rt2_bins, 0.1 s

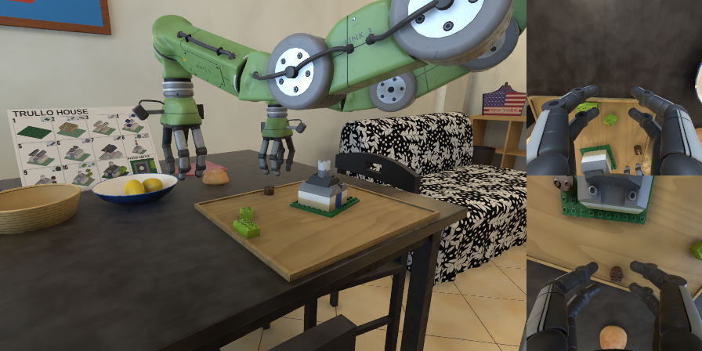R 562 21 93, -1 -1 -100, -37 93 -1, 44, tips 18 -30 147, 18 30 147, -18 30 147, -18 -30 147. L 478 331 151, 0 0 -100, 100 1 0, 45, tips 19 31 147, 18 -30 147, -18 -30 147, -18 30 147. Base. Camera -137 540 303, 80 -54 -26, -56 -83 -1

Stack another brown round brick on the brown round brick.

0 129 130 123 128 126 123 166 128 128 128 128 128 128 128 128 128 128 128 128 128 128 128 128 128 128 164 128 128 128 128 128 128 128 128 128 128 128 128 128 128 128
